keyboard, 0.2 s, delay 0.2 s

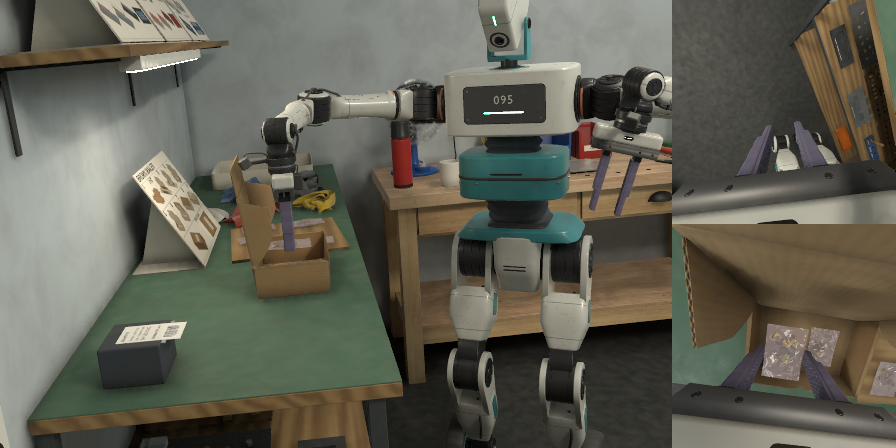R -149 459 1613, 0 100 0, -7 0 100, 71. L 534 397 1458, -25 97 7, -93 -26 25, 40. Base. Camera 568, -2 26 97, 100 8 0

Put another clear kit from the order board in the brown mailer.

R> f29 x10
